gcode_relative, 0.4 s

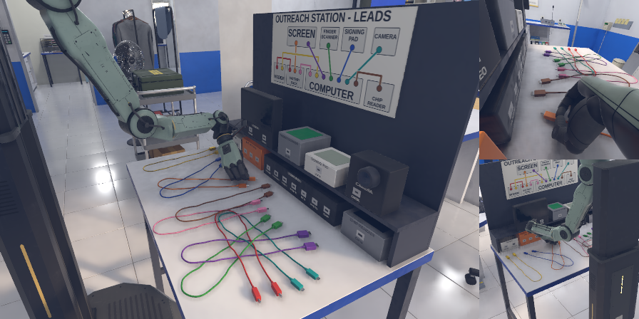R 600 11 7, 40 -20 -89, -44 -90 0, 0, tips 22 48 128, 26 60 129, 8 52 85, -13 49 76. Camera 172 -937 566, 35 84 -42, 92 -39 -1

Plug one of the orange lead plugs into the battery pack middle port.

G91 G1 X-0.7 Y0.3 Z12.1 A0.0 B0.0 C0.0 S0.4
M100 (thumb) -1.9 -13.5 7.8
M100 (index) -2.6 14.7 7.9
M100 (middle) 0.0 0.1 0.6
M100 (ring) -0.5 0.1 0.9
